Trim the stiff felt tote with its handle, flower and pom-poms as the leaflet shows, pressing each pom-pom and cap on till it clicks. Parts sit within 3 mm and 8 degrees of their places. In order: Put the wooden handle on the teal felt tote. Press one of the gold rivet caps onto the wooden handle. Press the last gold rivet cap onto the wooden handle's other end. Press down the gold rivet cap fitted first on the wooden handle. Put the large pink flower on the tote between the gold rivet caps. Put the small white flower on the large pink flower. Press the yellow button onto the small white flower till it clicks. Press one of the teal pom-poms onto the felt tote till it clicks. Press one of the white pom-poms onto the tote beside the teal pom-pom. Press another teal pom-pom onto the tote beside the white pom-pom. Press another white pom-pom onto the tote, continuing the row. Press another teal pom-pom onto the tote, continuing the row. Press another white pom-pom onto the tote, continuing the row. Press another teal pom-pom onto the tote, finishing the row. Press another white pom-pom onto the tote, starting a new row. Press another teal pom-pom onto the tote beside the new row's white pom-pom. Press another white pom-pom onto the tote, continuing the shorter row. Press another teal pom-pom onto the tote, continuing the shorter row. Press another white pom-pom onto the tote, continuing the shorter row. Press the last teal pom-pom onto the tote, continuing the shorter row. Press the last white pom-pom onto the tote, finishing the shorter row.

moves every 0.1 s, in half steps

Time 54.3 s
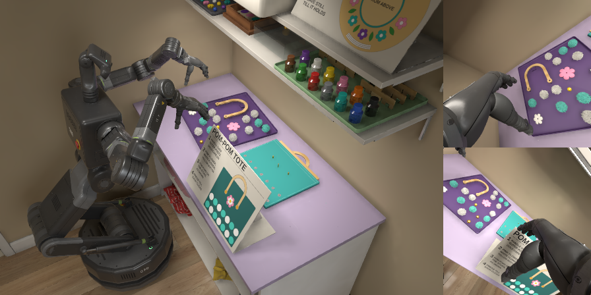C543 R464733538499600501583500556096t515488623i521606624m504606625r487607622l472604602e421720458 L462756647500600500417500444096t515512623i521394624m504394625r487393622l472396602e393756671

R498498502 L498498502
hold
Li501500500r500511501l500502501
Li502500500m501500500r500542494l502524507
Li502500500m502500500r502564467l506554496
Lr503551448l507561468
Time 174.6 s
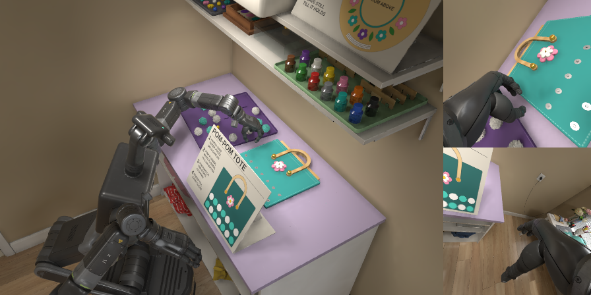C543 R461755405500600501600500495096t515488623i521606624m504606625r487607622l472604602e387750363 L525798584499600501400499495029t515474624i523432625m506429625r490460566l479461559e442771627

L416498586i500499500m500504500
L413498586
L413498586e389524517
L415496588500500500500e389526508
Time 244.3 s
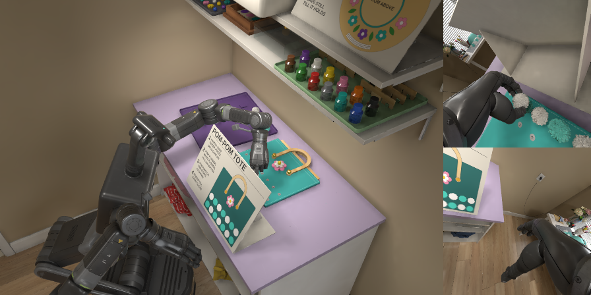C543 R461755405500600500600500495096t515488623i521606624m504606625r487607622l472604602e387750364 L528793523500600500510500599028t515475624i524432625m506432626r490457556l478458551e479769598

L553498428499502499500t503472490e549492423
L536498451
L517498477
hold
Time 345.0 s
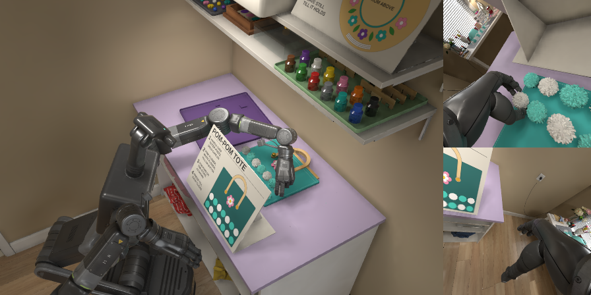C543 R461755405500600501600500495096t515488623i521606624m504606625r487607622l472604602e387750364 L552804512500600500511500599039t515479624i524425626m505425625r490458558l478459552e491763573

Lt500503500i500500499m501500500r500500505l501502506
L497500503i500502500m501502500r500501503l501501503
Li500501500l500500502
Lr500500502l500500502
Lr500500502
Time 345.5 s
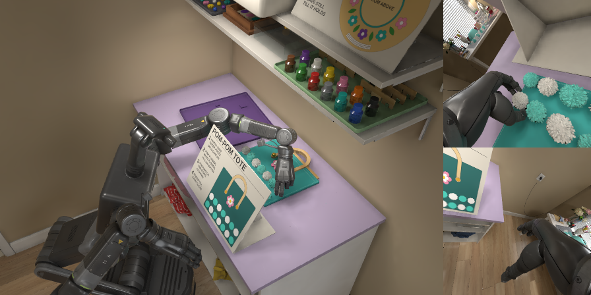C543 R461755405500600501600500495096t515488623i521606624m504606625r487607622l472604602e387750364 L552804512500600500511500599040t515481624i524426625m506426625r490459562l478460557e491763573

Lr500500502
Lr500500502l500500502
L497484506500498500500r500500502
L494458514500494500500r500500502
L485444540500486500500t500501500i500498500m500498500
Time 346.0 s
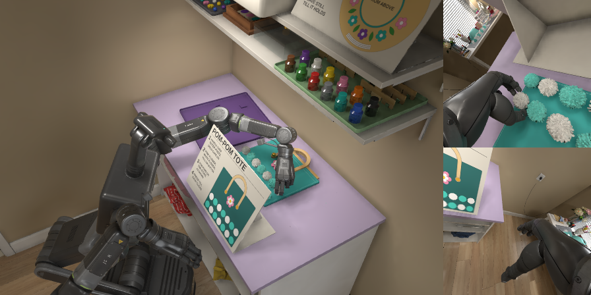C543 R461755404500600501600500495096t515488623i521606624m504606625r487607622l472604602e387750364 L552801513500600500510500600040t515481624i524426625m506426625r490459565l478460559e491761574

L472452576500474500500l501501501e459472586
L463466606500464500500t500503500i500497500m500497500e439476614
L460470617499458499500
L459472615500458500500t501503500i500497500m500497500
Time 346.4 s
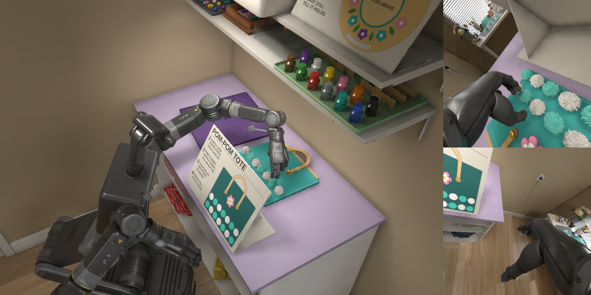C543 R461755405500600501600500495096t515488623i521606624m504606625r487607622l472604602e387750364 L546794531500600500488500599045t514483624i524423625m507423625r490460566l479461560e480757593

L460474614500458500500
L462472613499460501500t500503500i500497500m500497500e421496585
L462470616499460501500e417498575
L460470614500460500500t500503500i500497500m500497500e417502567
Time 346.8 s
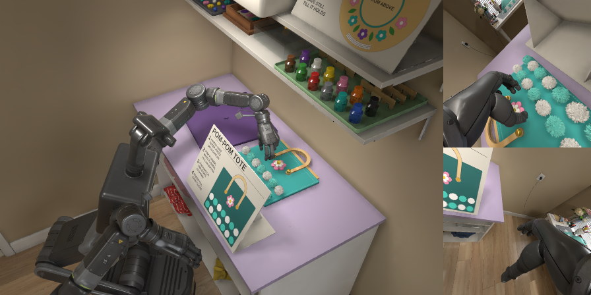C543 R461755405500600501600500495096t515488623i521606624m504606625r487607622l472604602e387750364 L538789553500600499461501592051t515486624i524420625m507420625r490460566l479461560e464756611

L460472614501458501500e421508558
L460472614501458501500t500503500i500497500m500497500e424510550
L460472614501460501500
L464474603500464500500t500503500i500498500m500498500
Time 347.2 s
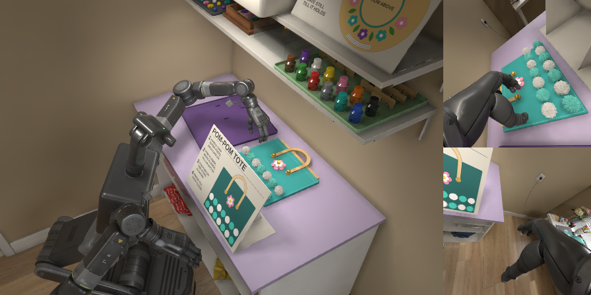C543 R461755405500600501600500495096t515488623i521606624m504606625r487607622l472604602e387750364 L531784576500600500437500577057t515489624i524417625m507417625r490460566l479461560e449758622

L469476588500468500500
L479484560500478500500i500499500
L489492529501488501500
hold
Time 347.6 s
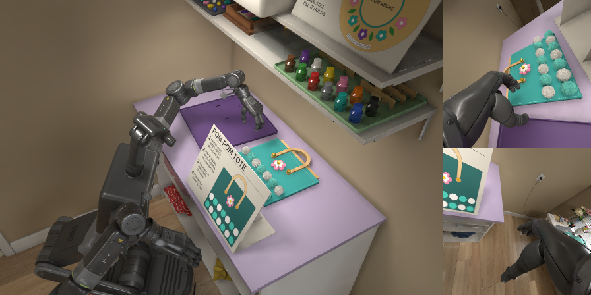C543 R461755405500600500600500495096t515488623i521606624m504606625r487607622l472604602e387750364 L526781589500600499425500566059t515491624i524416625m507416625r490460566l479461560e441762626

L499496499
hold
hold
hold
L499496499
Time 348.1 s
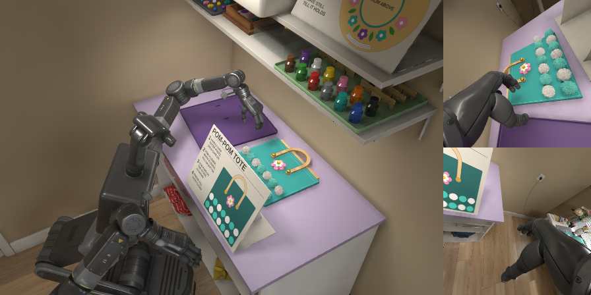C543 R461755405500600500600500495096t515488623i521606624m504606625r487607622l472604602e387750364 L526781589500600500425500566059t515491624i524416625m507416625r490460566l479461560e441761626

L497496497
hold
hold
hold
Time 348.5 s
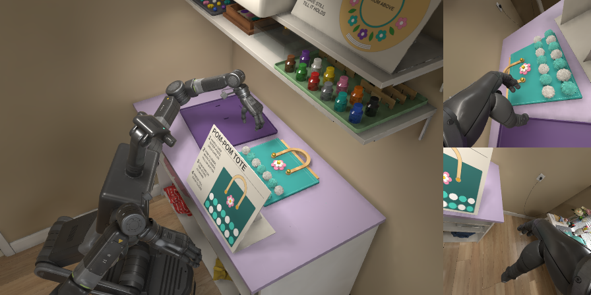C543 R461755405500600500600500495096t515488623i521606624m504606625r487607622l472604602e387750364 L526780588500600500425500566059t515491624i524416625m507416625r490460566l479461560e442761625

hold
hold
hold
hold
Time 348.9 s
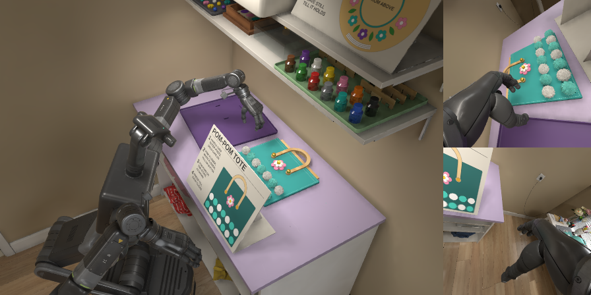C543 R461755405500600500600500495096t515488623i521606624m504606625r487607622l472604602e387750364 L526780588500600500425500566059t515491624i524416625m507416625r490460566l479461560e442761625

hold
hold
hold
hold
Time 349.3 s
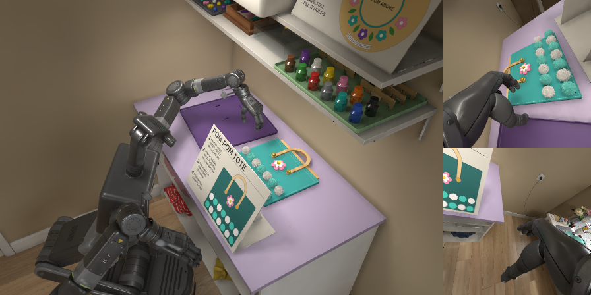C543 R461755405500600500600500495096t515488623i521606624m504606625r487607622l472604602e387750364 L526780588500600500425500566059t515491624i524416625m507416625r490460566l479461560e442761625

done
